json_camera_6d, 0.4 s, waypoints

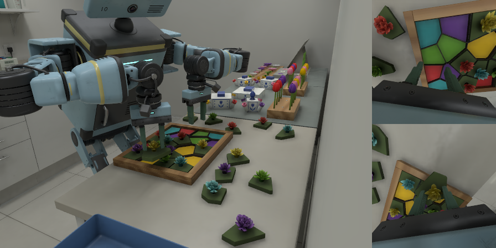R -97 61 794, 4 94 35, -97 12 -20, 41. L 44 -20 1050, 3 94 35, -74 26 -62, 53. Base. Camera 432, -4 -94 -35
{"right": {"position": [-0.097, 0.061, 0.794], "rotation": [0.232, 0.334, -0.914, -0.972, 0.116, -0.205], "gripper": 0.041}, "left": {"position": [0.044, -0.020, 1.050], "rotation": [0.673, 0.242, -0.699, -0.739, 0.257, -0.622], "gripper": 0.053}, "base": [0.000, 0.000, 0.000]}

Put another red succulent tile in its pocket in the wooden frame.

{"right": {"position": [-0.035, 0.030, 0.873], "rotation": [0.630, 0.248, -0.736, -0.776, 0.245, -0.582], "gripper": 0.038}, "left": {"position": [0.185, -0.040, 1.091], "rotation": [0.399, 0.315, -0.861, -0.916, 0.170, -0.363], "gripper": 0.053}, "base": [0.000, 0.000, 0.000]}
